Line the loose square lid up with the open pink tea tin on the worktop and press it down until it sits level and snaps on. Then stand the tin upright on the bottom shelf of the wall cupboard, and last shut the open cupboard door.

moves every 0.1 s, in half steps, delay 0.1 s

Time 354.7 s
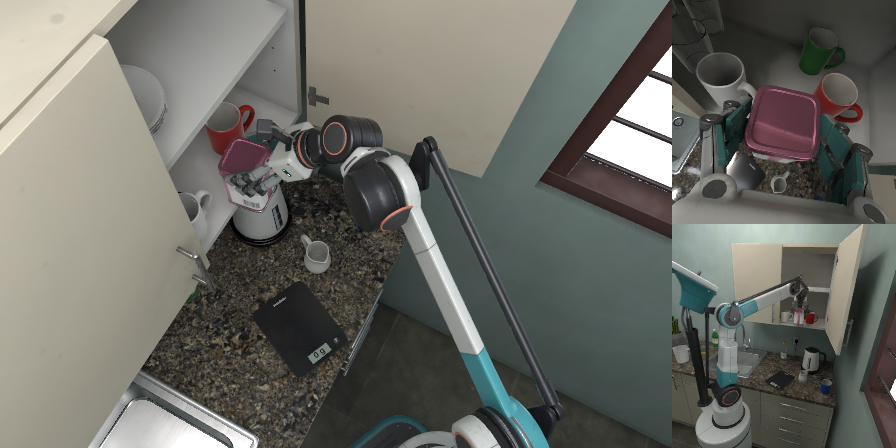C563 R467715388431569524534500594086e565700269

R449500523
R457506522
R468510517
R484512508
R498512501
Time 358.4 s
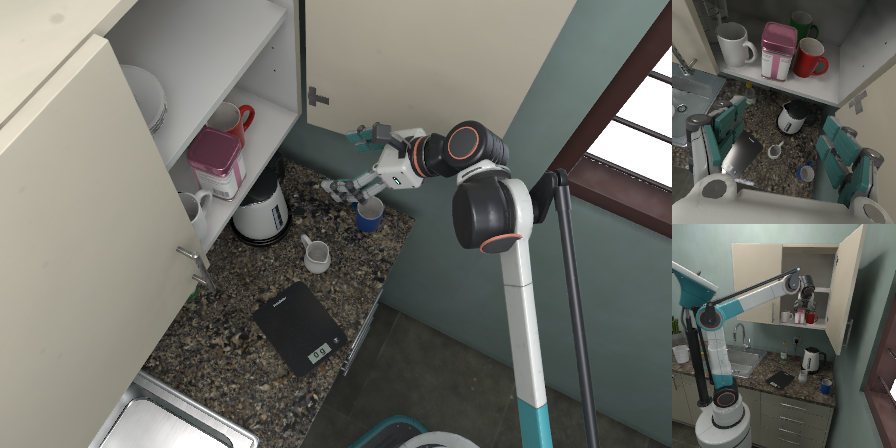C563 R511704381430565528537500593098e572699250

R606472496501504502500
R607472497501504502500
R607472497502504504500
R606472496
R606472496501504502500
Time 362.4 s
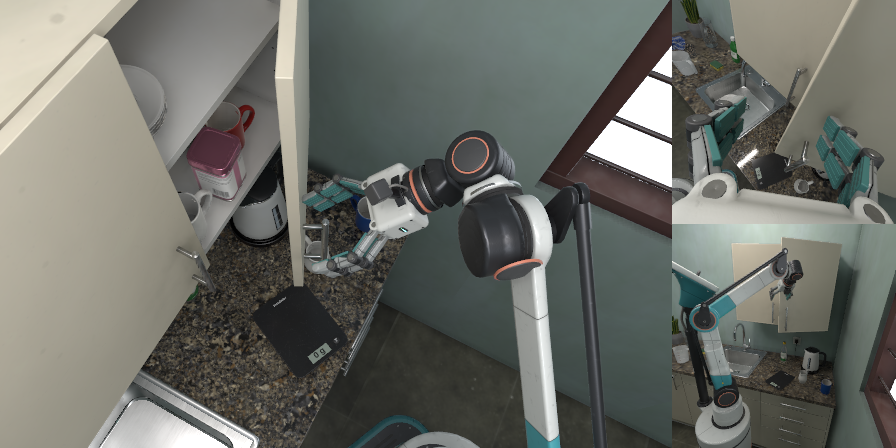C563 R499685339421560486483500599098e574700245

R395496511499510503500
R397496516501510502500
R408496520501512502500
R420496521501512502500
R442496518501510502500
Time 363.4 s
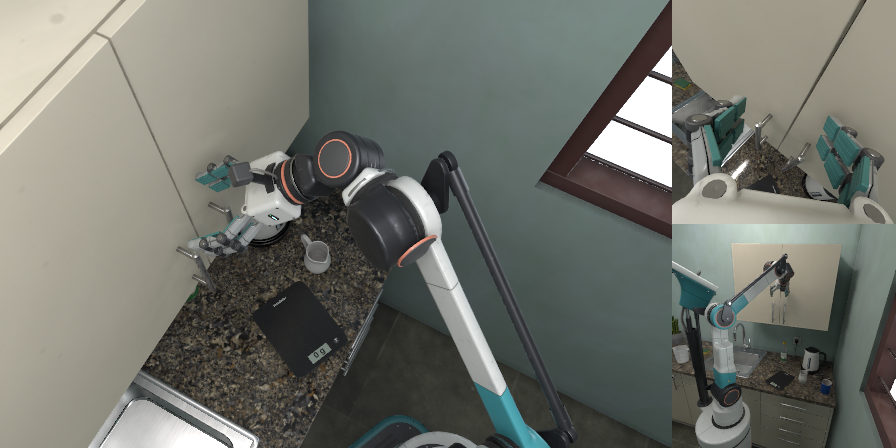C563 R459685347420559498497500600098e569699260

R497498499
hold
R499498498501500502521
R510498493
R526498484500498500500
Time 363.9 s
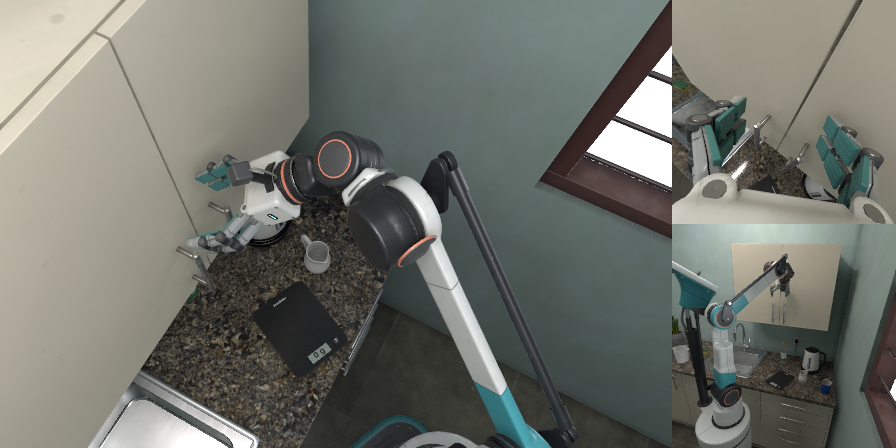C563 R459685347419559499498500600098e569699259

R556496472
R579496461
R588496457
R580498459
R559498471
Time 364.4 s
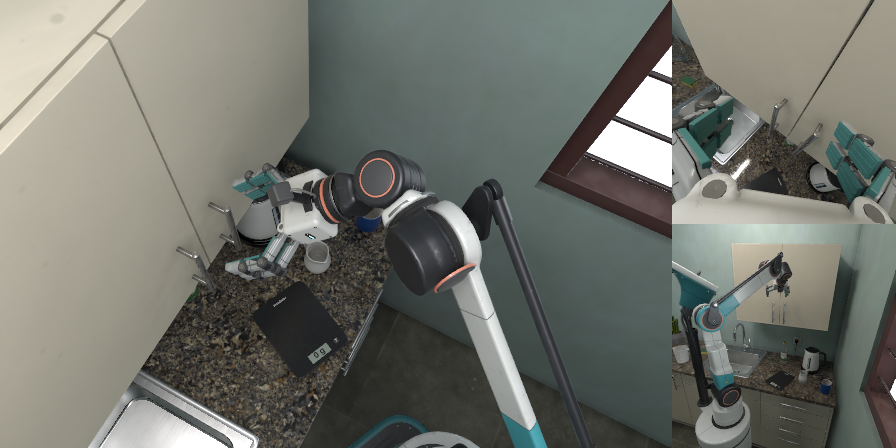C563 R474685339419558498498499600120e576700247

R536498483
R518498492
R507498497
hold
hold
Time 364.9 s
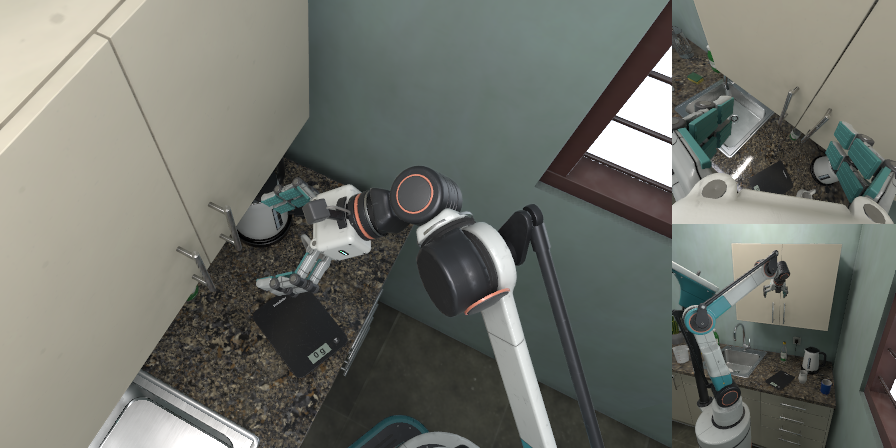C563 R483685335419559498497500600120e579701240

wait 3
R504498500
hold
hold
R504496498
hold
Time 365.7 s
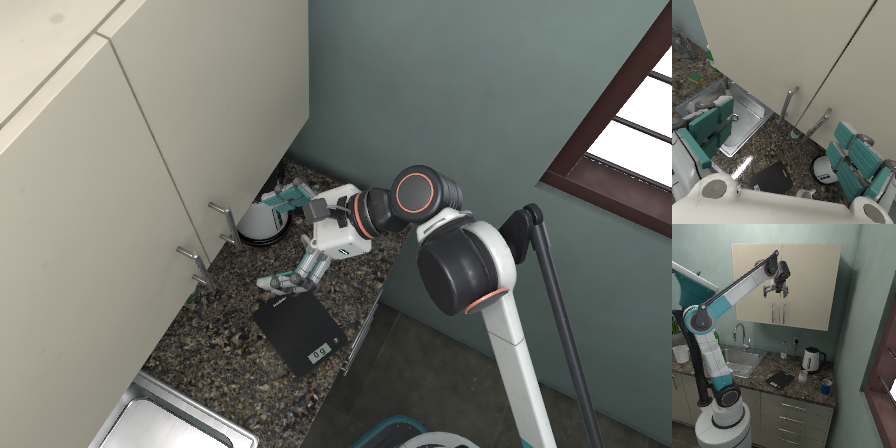C563 R483685335419559498497500600120e579701240

hold
R504498498
hold
hold
hold
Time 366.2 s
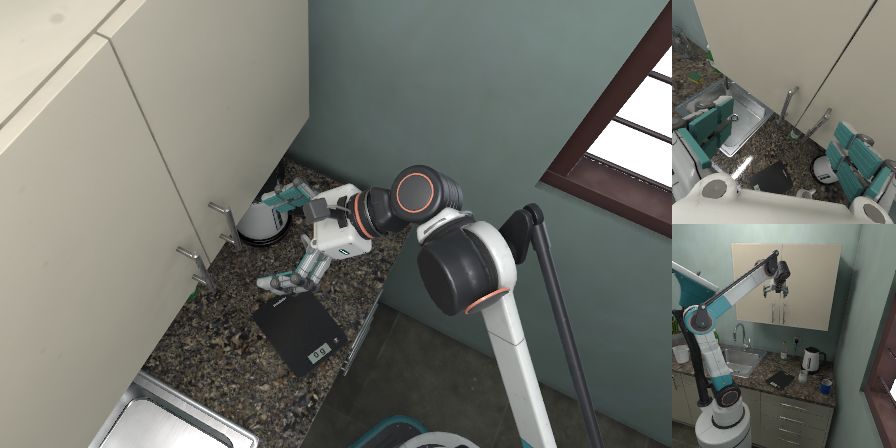C563 R483685335419559498497500600120e579701240

hold
hold
hold
hold
hold
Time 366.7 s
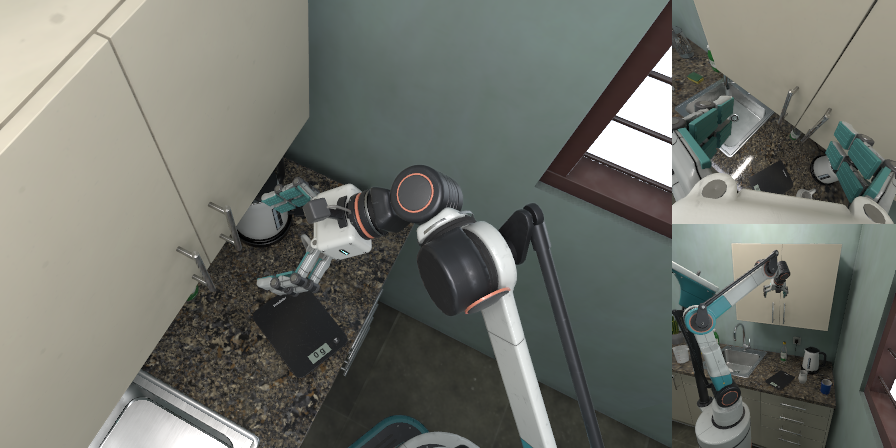C563 R483685335419559498497500600120e579701240

done
